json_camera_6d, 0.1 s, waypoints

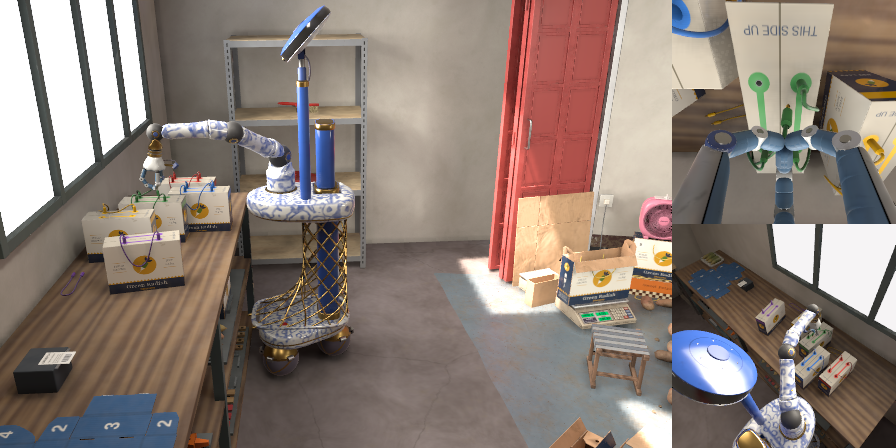R -796 -153 2620, -14 93 35, -44 26 -86, 1, tips 0 -8 133, 8 5 134, -6 4 131. Base. Camera 1039, -1 -93 -36
{"arm": {"position": [-0.796, -0.153, 2.620], "rotation": [0.890, 0.270, -0.368, -0.435, 0.257, -0.863], "gripper": 0.001, "thumb": [0.000, -0.008, 0.133], "index": [0.008, 0.005, 0.134], "middle": [-0.006, 0.004, 0.131]}, "base": [0.000, 0.000, 0.000]}

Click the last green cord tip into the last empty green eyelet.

{"arm": {"position": [-0.796, -0.159, 2.619], "rotation": [0.890, 0.270, -0.368, -0.435, 0.258, -0.863], "gripper": 0.000, "thumb": [0.000, -0.004, 0.130], "index": [0.002, 0.001, 0.129], "middle": [-0.005, 0.004, 0.130]}, "base": [0.000, -0.001, 0.000]}
